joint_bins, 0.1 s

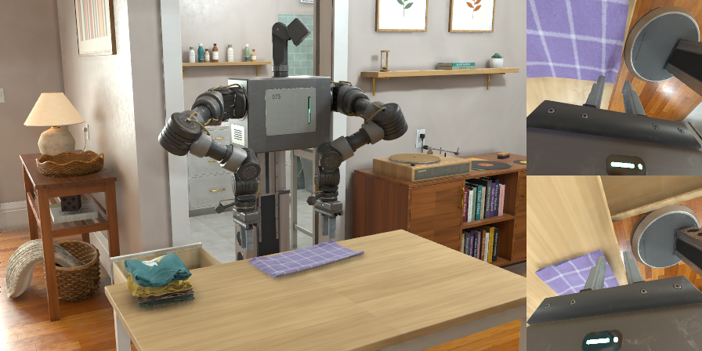R joints 81 45 -121 129 -62 -30 81, 344 -294 847, 5 0 -100, -100 5 -5, 32. L joints 83 -4 -123 112 -63 -20 114, 342 29 836, 4 0 -100, -100 1 -4, 32. Torso joints 806. Base. Camera 1903 -1036 1445, -87 45 -21, 46 89 -1

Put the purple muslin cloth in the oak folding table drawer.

131 128 129 130 125 133 133 79 131 130 131 131 127 133 129 80 128 128 128 128
